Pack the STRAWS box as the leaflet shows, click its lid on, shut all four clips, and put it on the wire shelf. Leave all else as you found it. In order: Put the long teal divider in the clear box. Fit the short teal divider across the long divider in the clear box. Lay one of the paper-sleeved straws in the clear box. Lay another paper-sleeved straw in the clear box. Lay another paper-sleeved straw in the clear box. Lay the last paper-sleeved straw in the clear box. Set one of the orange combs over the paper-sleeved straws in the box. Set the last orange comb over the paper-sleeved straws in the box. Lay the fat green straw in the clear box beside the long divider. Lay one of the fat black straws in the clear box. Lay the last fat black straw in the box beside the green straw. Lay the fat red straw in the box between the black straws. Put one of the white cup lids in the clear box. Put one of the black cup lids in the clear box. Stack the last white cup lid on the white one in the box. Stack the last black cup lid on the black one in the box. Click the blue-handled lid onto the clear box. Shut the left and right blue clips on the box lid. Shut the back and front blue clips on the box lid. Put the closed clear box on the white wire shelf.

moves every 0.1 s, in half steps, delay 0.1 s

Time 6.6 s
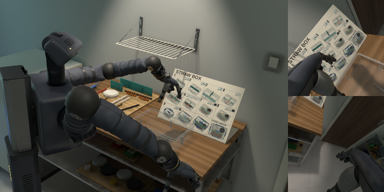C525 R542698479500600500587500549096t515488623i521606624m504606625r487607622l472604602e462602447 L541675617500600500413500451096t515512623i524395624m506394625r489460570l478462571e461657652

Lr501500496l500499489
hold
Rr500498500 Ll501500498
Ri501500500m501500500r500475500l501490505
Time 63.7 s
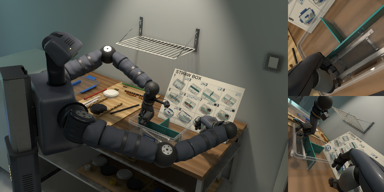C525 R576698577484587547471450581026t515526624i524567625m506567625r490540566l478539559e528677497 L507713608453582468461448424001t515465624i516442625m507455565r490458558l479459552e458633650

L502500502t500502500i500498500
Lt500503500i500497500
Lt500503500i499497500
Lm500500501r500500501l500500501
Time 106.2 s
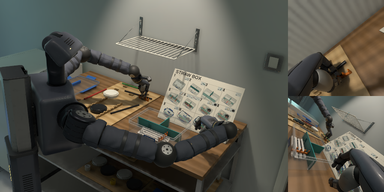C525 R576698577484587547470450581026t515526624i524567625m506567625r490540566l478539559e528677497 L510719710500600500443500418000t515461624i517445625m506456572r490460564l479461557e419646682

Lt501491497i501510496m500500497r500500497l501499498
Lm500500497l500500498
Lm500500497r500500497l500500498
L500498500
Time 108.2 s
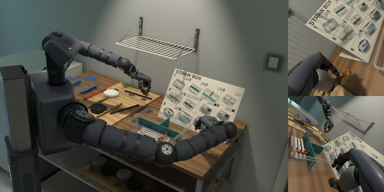C525 R576698577484587547470450581026t515526624i524567625m506567625r490540566l478539559e528677497 L511696669511599509404513477000t515461624i516445625m507455563r490458556l478458551e407633683

L507500396497536510500e531486489
L505500396499536508500e536486488
L507500396499536508500e540482484
L505500396497536510500
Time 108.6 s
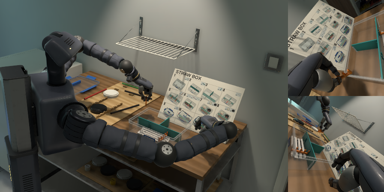C525 R576698577484587547470450581026t515526624i524567625m506567625r490540566l478539559e528677497 L512696646506600506400506504000t515461624i516445625m507455563r490458556l478458551e415630680

L507500396497536510500
L507500398499536510500
L506504404499536510500
L505508414497536508500e551502477
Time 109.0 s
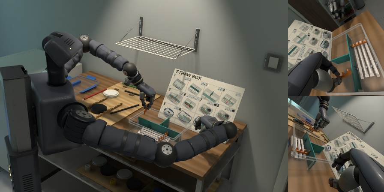C525 R576698577484587547470450581026t515526624i524567625m506567625r490540566l478539559e528677497 L514697622499600504406498534000t515461624i516445625m507455563r490458556l478458551e426629675

L504516426497532508500e547506479
L503524438497528508500e544514481
L502530462498518504500
L501532486500508502500
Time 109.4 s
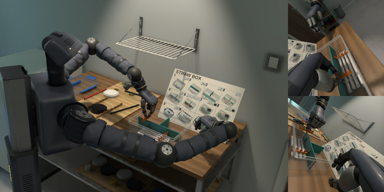C525 R577698577484587547471450581026t515526624i524567625m506567625r490540566l478539559e528677497 L514701611496600504413494550000t515461624i516445625m507455563r490458556l478458551e435631671

L500520498
Lt502490497r500499499
hold
hold
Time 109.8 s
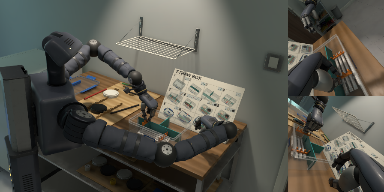C525 R576698577484587547470450581026t515526624i524567625m506567625r490540566l478539559e528677497 L514704610495600504414494550000t515461624i516445625m507455563r490457556l478458551e436632670

L496500500496502496500
L494502499495504493500
L494502499495504493500
L494504497495504493500
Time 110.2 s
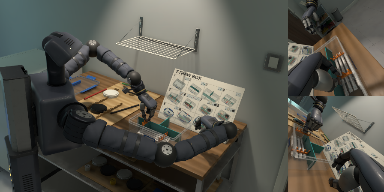C525 R576698577484587547470450581026t515526624i524567625m506567625r490540566l478539559e528677497 L513704610500600500415500553000t515461624i516445625m507455563r490457556l478458551e434634672

L496512498
L498520498
L498514498
hold
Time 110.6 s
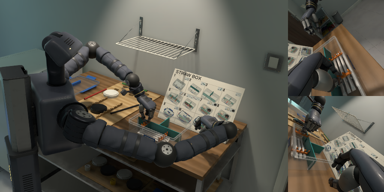C525 R576698577484587547471450581026t515526624i524567625m506567625r490540566l478539559e528677497 L513707610501600499415501553000t515461624i516445625m507455563r490457556l478458551e434636673

L500500500
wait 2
L500502500500502498500
L500504500
L498508502500502498500
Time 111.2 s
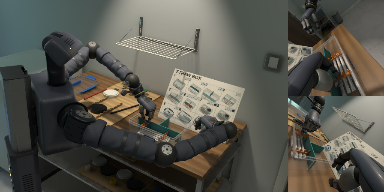C525 R576698577484587547470450581026t515526624i524567625m506567625r490540566l478539559e528677497 L513708610502600500416502554000t515461624i516445625m507455563r490457556l478458551e434636673

L500512500
L500514500
L500512500
L500508500
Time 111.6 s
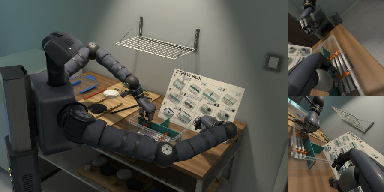C525 R576698577484587547470450581026t515526624i524567625m506567625r490540566l478539559e528677497 L513710610502600500416502554000t515461624i516445625m507455563r490457556l478458551e434638674

hold
hold
hold
L500510500
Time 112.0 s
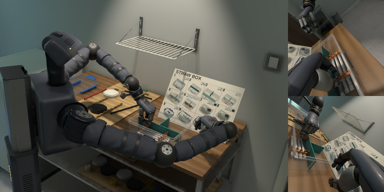C525 R576698577484587547470450581026t515526624i524567625m506567625r490540566l478539559e528677497 L513711610502600500416502554000t515461624i516445625m507455563r490457556l478458551e435638674

L500520500
L498524500e506508499
L498522500t502492498i501507498e504502498
L500512500t500497499i500502499
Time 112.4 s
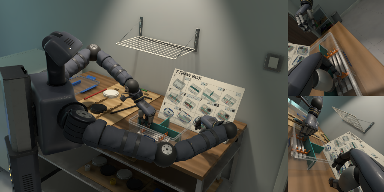C525 R576698577484587547470450581026t515526624i524567625m506567625r490540566l478539559e528677497 L513716610502600500416502554000t515461624i516445625m507455563r490457556l478458551e436640673

Lt500501500i500499500
L500502500t500502500i500498500
Lt500503500i500497500
Lt500504500i499496500
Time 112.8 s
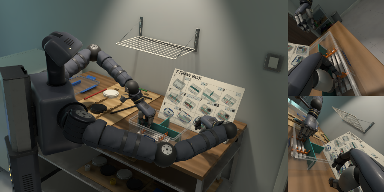C525 R576698577484587547471450581026t515526624i524567625m506567625r490540566l478539559e528677497 L513716610502600500416502554000t515464624i516442625m507455563r490457556l478458551e436640673

hold
Lt500503500i499497500m500502503r500502504l500500503
Lt500502500m500501503r500501503l500501503
Lt500502500i500498500m500501508r500502507l501502506
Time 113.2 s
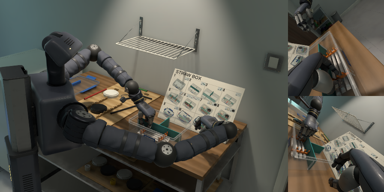C525 R576698577484587547470450581026t515526624i524567625m506567625r490540566l478539559e528677497 L513716610502600500416502554005t515467624i515439625m507456565r490459559l478459554e436640673

Lm500500505r500501504
Ll500500503
Lm500500502r500500502l500500502
Lm500500502r500500502l500500502
Lr500500502l501501502
L500496500m499500502r500500502
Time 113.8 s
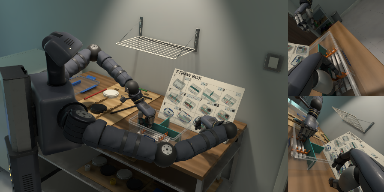C525 R576698577484587547470450581026t515526624i524567625m506567625r490540566l478539559e528677497 L513716610502600500416502554006t515468624i516438625m507457571r490460564l478461559e436640673

L500478500m499500502r500500502
L500454504500498500500i500499500m500500503
L494432517500490500500t500496499i500503499m500500501r500499500
L490424535500480498500t500499500i500501500m500500501r500500501e457456509
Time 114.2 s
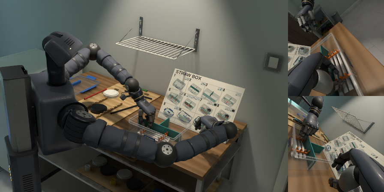C525 R577698577484587547471450581026t515526624i524567625m506567625r490540566l478539559e528677497 L513709611502600500415502553006t515468624i516437625m506457574r490460566l479461559e433636674

L483442563500472498500t500497499i500503499r500500499
L479466586500468498500t501494498i501506498m500500497r500500498l500499498
L475486600500468498500t501490497i501509497r500500497l501500497
L475496604500472498500m500500497r500500497l501500497e427508526
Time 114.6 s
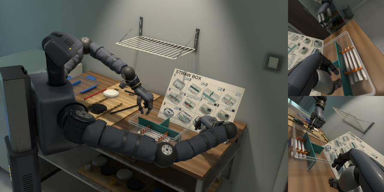C525 R576698577484587547471450581026t515526624i524567625m506567625r490540566l478539559e528677497 L509698629504600500405504531000t516462622i517444623m506457572r490459564l479460558e418632679

L475500604500474498500m500500497r500500497l501500498e431510521
L475502604500474498500i500502500m500500497r500500497l500500498e436514517
L475500604500472498500t499509503i499493503m500500502r500500502l500500503e440516514
L475500604502472498500m500499504r500501503e440516512
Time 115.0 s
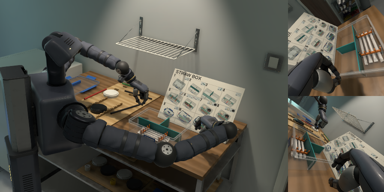C525 R576698577484587547471450581026t515526624i524567625m506567625r490540566l478539559e528677497 L504698649506600501401506514000t516459622i517446623m506457569r490460561l479461555e403635684

L475500604502474498500i499493502l500500503e447518508
L475500604500474498500m500500502r500500502l500500502e449518507
L475500604500474498500m500500502l500500501e457514503
L475500606502472498500
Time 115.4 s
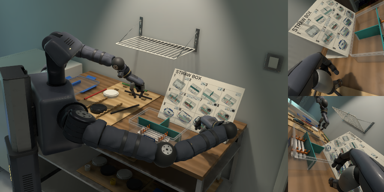C525 R576698577484587547470450581026t515526624i524567625m506567625r490540566l478539559e528677497 L498698675507600503401508491005t515467624i516439625m506456574r490460565l479461560e392639685

L475500604502472498500r500500501
L475500604500474498500
L475500604500474498500
L475500604502472498500
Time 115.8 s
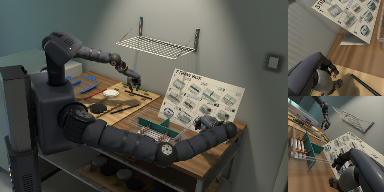C525 R576698577484587547471450581026t515526624i524567625m506567625r490540566l478539559e528677497 L493698695508600504404509473005t515468625i516438625m506456575r490460566l479461560e386643686

L475500604502472498500
L475500604502474496500
L475498604502474496500
L475500604500472498500
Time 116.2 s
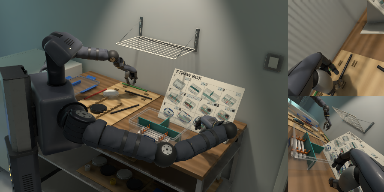C525 R576698577484587547470450581026t515526624i524567625m506567625r490540566l478539559e528677497 L488698718509599507412511454006t515468625i516438625m506456575r490460566l479461560e385645686

L477500604500472498500
L477500604502474498500
L475500604502472498500e528498501
L475504602500472498500e540498502
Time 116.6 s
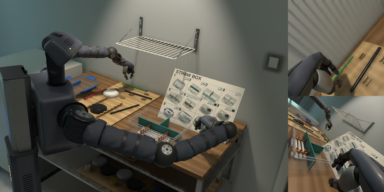C525 R576698577484587547470450581026t515526624i524567625m506567625r490540566l478539559e528677497 L483699742509599508423512437006t515468625i516438625m506456575r490460566l479461560e390646686

L478516596500470498500e546504501
L481534584498468502500
L489550561491472507500
L496558536485478512500
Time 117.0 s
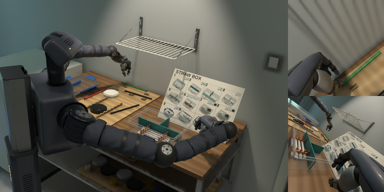C525 R576698577484587547470450582026t515526624i524567625m506567625r490540566l478539559e528677497 L478705763505600506441508420006t515468625i516438625m506456575r490460566l479461560e402649686

L500552516487486511500
L502538504493492505500
L500520500
hold
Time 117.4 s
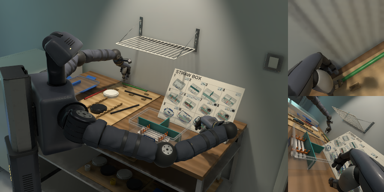C525 R577698577484587547471450582026t515526624i524567625m506567625r490540566l478539559e528677497 L478714764500600499447499415006t515468625i516438625m506456575r490460566l479461560e412654685

hold
hold
L502510500
L502520498502500500500
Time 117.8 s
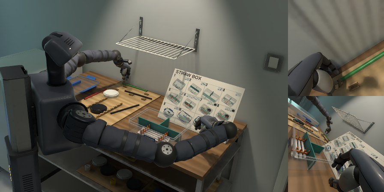C525 R576698577484587547470450581026t515526624i524567625m506567625r490540566l478539559e528677497 L478714764500600500447500415006t515468625i516438625m506456575r490460566l479461560e412655685

L502526498
L500524500
L500520500
L500518500
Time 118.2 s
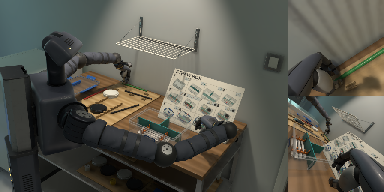C525 R576698577484587547470450581026t515526624i524567625m506567625r490540566l478539559e528677497 L478720764500600500447500415006t515468625i516438625m506456575r490460566l479461560e413657685

hold
hold
L500502500
Lt500495500i500504500
hold
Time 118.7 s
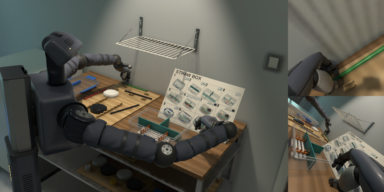C525 R576698577484587547470450581026t515526624i524567625m506567625r490540566l478539559e528677497 L478721764500600500447500415005t515467625i516439625m506456575r490460566l479461560e413658685

Lt500494500i500505500
Lt500493499i500505500
Lt500493499i500505500
Lt500495498i500502499
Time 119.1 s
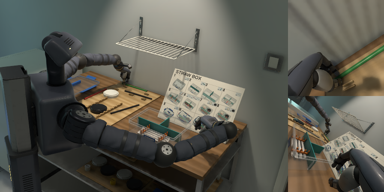C525 R576698577484587547470450581026t515526624i524567625m506567625r490540566l478539559e528677497 L478721764500600500447500415000t515464625i516443626m506456575r490460566l479461560e413658685

Lt501492497i501506497m500500498r500499498l500500498
Lt501491497i501507497m500500497r500500497
Li501508497l501500497
Lm500500497r500500497
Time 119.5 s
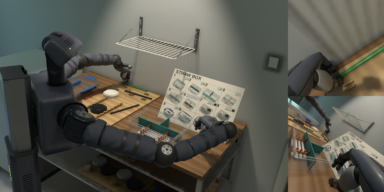C525 R576698577484587547470450581026t515526624i524567625m506567625r490540566l478539559e528677497 L478721764500600500447500415000t515464625i516443625m506456572r490460564l479461558e413658685

Lm500500497r500500497l501499497
hold
Li501507498m500500497r500500497l500500498
L500500500m500500497l500500498
